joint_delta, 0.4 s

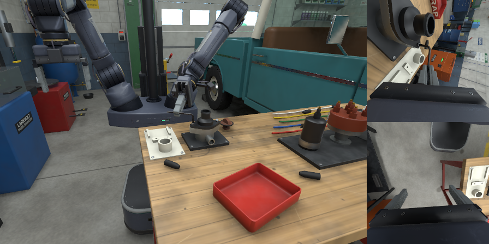R joints -18 14 -13 88 -17 80 0, 446 -243 1037, 0 0 -100, -16 99 0, 110. L joints 29 21 45 139 -163 32 41, 463 96 946, 80 -36 -47, 43 -19 88, 4. Torso joints 447. Base. Camera 1081 47 1187, -91 10 -41, 11 99 0

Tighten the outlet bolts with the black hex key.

R500500500501499500501500 L649535633500498463419496 B500500500
